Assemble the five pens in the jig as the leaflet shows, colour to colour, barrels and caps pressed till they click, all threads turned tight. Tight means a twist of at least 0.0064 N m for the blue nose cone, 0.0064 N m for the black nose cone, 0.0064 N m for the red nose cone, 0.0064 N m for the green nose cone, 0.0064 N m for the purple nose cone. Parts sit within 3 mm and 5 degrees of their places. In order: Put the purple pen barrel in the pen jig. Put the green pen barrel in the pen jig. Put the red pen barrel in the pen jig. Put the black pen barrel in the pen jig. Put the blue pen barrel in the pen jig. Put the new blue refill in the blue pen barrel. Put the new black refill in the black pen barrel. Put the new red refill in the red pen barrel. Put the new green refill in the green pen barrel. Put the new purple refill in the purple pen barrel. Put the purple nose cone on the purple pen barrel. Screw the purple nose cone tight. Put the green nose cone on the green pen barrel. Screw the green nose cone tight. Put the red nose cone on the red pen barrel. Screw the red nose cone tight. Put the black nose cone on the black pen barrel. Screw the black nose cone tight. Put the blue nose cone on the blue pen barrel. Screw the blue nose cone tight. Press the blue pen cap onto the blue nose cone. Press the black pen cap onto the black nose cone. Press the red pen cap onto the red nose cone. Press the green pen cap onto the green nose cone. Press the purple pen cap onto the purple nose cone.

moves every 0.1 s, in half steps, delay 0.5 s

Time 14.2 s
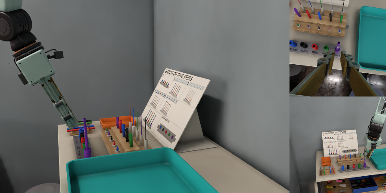C513 R439569468540591512530500405020e393381421

R500494500495498513500
R500494500495500513500
R499496498496500512500
R501494497496500515500
R500492500495500518500
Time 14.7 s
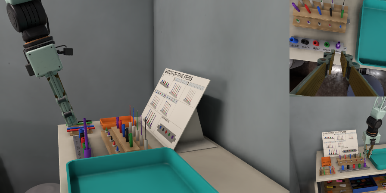C513 R439567468527596509530500405020e397379416

R498490501495500521500
R497490499494500519500
R498492501495500518500
R497494499496500515500
hold
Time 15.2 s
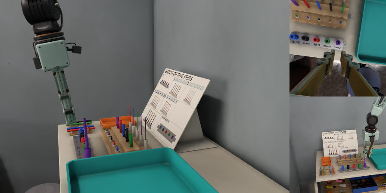C513 R439565468515599504531500405020e402378413

hold
R513498505
R530496509
R543498514
R549502515
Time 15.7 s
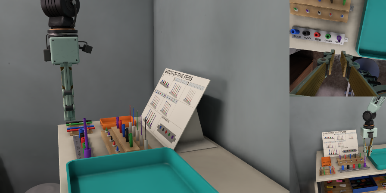C513 R439563468501600500531500405020e407379412

R542506515
R527510508
R512506504
hold
hold
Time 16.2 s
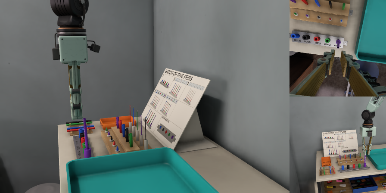C513 R446562471499600500531500405020e411381412

hold
R500500500500500500479
hold
hold
hold
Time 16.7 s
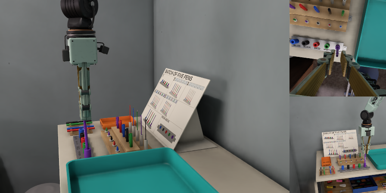C513 R451564472499600500531500405020e415383414

hold
hold
R500512500
R500522500
R500522500
